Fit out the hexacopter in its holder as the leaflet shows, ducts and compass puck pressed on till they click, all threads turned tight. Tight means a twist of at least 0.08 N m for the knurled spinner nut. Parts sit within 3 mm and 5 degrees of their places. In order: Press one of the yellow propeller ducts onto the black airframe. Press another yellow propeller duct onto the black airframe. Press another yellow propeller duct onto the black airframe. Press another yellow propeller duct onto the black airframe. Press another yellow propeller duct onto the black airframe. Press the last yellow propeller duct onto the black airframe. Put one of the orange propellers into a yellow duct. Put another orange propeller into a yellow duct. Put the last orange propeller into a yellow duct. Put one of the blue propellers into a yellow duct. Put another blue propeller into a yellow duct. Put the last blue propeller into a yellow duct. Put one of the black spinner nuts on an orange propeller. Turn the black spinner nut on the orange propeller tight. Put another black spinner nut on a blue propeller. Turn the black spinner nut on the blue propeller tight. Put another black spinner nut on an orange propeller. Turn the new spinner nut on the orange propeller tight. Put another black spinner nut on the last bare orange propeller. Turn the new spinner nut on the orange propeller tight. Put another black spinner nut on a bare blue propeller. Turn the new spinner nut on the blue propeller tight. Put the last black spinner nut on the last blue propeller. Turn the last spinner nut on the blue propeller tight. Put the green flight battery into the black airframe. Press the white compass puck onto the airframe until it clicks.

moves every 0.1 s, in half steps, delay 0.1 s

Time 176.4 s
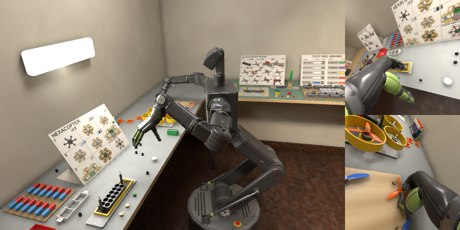C523 R464688756500600500424500435000t518536606i519555607m506544573r490540565l479539559e544630739 L460640515500600501596500527096t515512623i521394624m504394625r487393622l472396602e537621475

Rt500503499m500500497r500500497l500500497
Rm500500497r500500497
Rm500500497r500500497l501501498
Rm500500497r500500497l501501498
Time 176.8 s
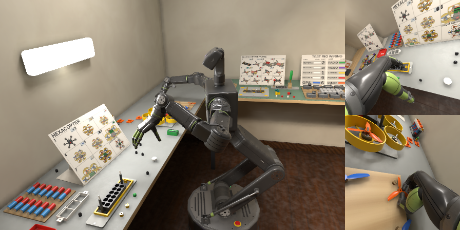C523 R464688756500600500424500435000t517536606i519554607m507544570r490540562l479539556e544630739 L460640515500600501596500527096t515512623i521394624m504394625r487393622l472396602e537621475

R500498500
R500494500m500500497r500501498l500500498
R502488500498502500500
R502480500
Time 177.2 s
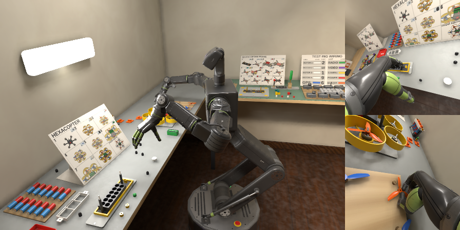C523 R464688756500600500424500435000t517536606i519554607m507544566r490540559l479540554e544630739 L460640515500600501596500527096t515512623i521394624m504394625r487393622l472396602e537621475

R500478500t501504498i501497499m500501499r499501499l500501499
R500486498
hold
Rt500503499r500501500
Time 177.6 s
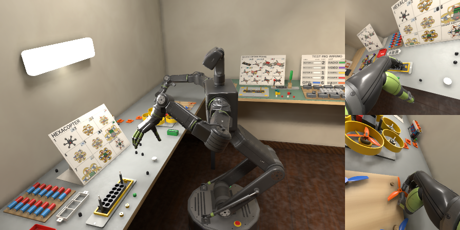C523 R464685756500600499423500436000t518536606i519554607m507545564r490541558l478541552e545629740 L460640515500600501596500527096t515512623i521394624m504394625r487393622l472396602e537621475

Rt500502499i499498499m500500501r500501501l500500501
R500494498m500499502r500500502l500499502
R500472498m500499503
R501446496
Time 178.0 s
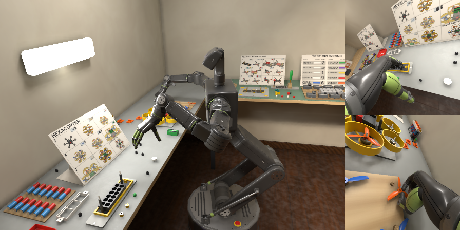C523 R464685756500600499423500436000t518536606i519554607m507544565r490542558l478541553e545629740 L460640515500600501596500527096t515512623i521394624m504394625r487393622l472396602e537621475

R498422489502496500500
R492408476502492500500
R485412450502492500500
R479428429502492500500
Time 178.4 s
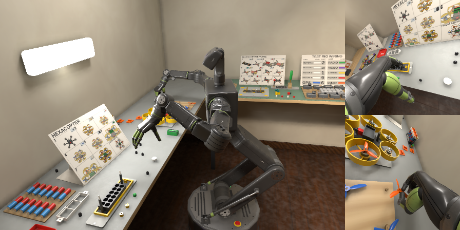C523 R463669754500600500425500434000t518537606i519554607m507544567r490542559l478540554e545626740 L460640515500600501596500527096t515512623i521394624m504394625r487393622l472396602e537621475

R474454412500492500500
R469474403500492500500
R468490400500492500500e484496497
R469496396500492502500e478496496
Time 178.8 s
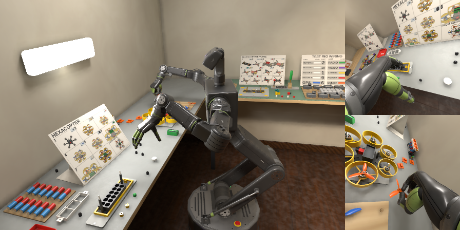C523 R457658735500600501429501429000t518537606i519554607m507544567r490542559l478540554e543625739 L460640515500600501596500527096t515512623i521394624m504394625r487393622l472396602e537621475

R469498396500492502500e472500495
R468498398502492500500i500498499r500500501e463502489
R469498396502492500500e458500486
R469500396500492502500e454500485
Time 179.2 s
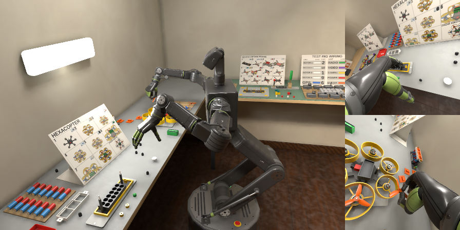C523 R450658713499600502434501425000t518537606i519554607m507544567r490542560l478540554e536624737 L460641515500600501596500527096t515512623i521394624m504394625r487393622l472396602e537621475

R468506398500492502500l501500500e451500481
R469516405500494500500t500502499r500500499e449502478
R475538418500494500500
R482556436502494502500m500500499
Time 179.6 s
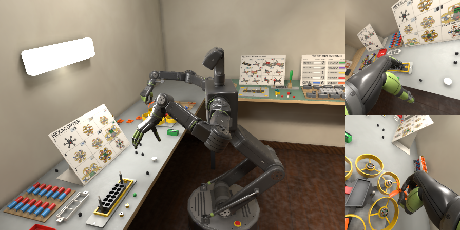C523 R442660690499600502438501421000t518537605i519554607m507544567r490542560l479540554e525624733 L459641515500600501596500527096t515512623i521394624m504394625r487393622l472396602e537621475

R491554464500494502500i500497499
R498544487l500500499
R502524500t500503499r500500499
Rm500501499
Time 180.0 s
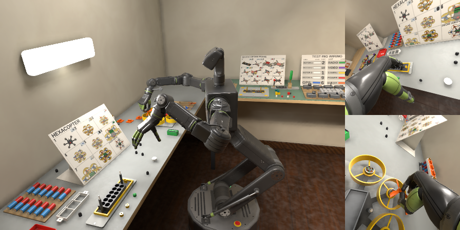C523 R439672681498600503441501419000t518537606i519554608m507544566r490541559l479540554e520629730 L459641515500600501596500527096t515512623i521394624m504394625r487393622l472396602e537621475

hold
R502498500
Ri501496498r500501499l500501500
Rt501504499
